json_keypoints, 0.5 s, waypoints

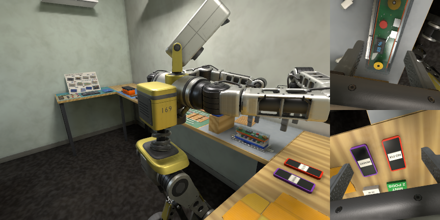R 409 -312 190, 0 0 -100, 100 7 0, 110. L 447 -134 126, 0 0 -100, -100 -9 0, 65. Base. Camera -366 -588 498, 47 82 -33, 86 -51 -4
{"right": {"points": [409.5, -311.6, 310.3, 344.1, -316.1, 190.6, 473.7, -307.0, 190.0]}, "left": {"points": [446.1, -133.7, 245.7, 404.0, -138.3, 125.6, 489.1, -130.3, 125.9]}, "base": [0.0, 0.0, 0.000]}

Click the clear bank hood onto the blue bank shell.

{"right": {"points": [409.4, -311.9, 310.1, 343.9, -316.4, 190.4, 473.6, -307.3, 189.8]}, "left": {"points": [446.2, -133.6, 289.8, 404.0, -138.0, 169.7, 489.0, -130.1, 169.8]}, "base": [0.3, -0.1, 0.000]}
